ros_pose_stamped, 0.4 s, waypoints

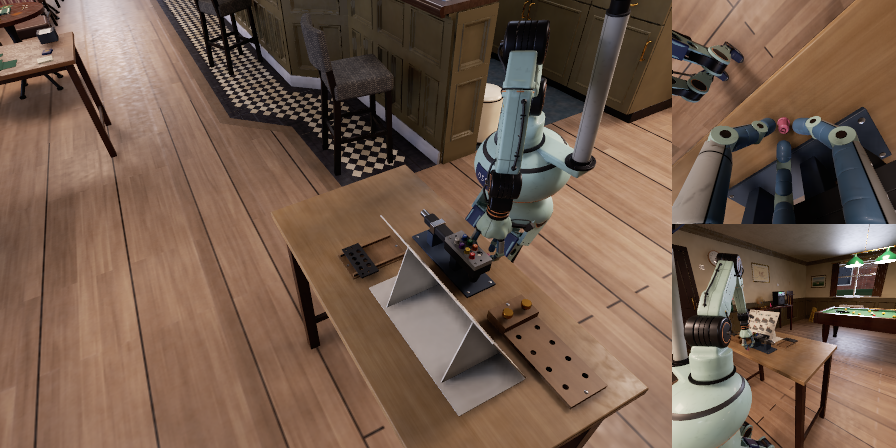R 332 289 30, 1 0 -100, 95 30 1, 23, tips 0 -19 147, 17 10 147, -17 10 147. Base. Camera 1092 913 1003, -30 -68 -67, -88 47 -8
pose: {position: {x: 0.3316, y: 0.2889, z: 0.0300}, orientation: {x: 0.590, y: 0.807, z: 0.001, w: 0.005}}
gripper: {position: 0.0234}
thumb: {thumb_x: 0.0000, thumb_y: -0.0195, thumb_z: 0.1470}
index: {index_x: 0.0172, index_y: 0.0103, index_z: 0.1466}
middle: {middle_x: -0.0170, middle_y: 0.0096, middle_z: 0.1466}
base: {forward: 0.0000, left: 0.0000, turn_left: 0.000}

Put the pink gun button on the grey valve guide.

pose: {position: {x: 0.3314, y: 0.2889, z: 0.0203}, orientation: {x: 0.590, y: 0.807, z: 0.003, w: 0.001}}
gripper: {position: 0.0237}
thumb: {thumb_x: 0.0000, thumb_y: -0.0196, thumb_z: 0.1470}
index: {index_x: 0.0174, index_y: 0.0103, index_z: 0.1466}
middle: {middle_x: -0.0173, middle_y: 0.0096, middle_z: 0.1466}
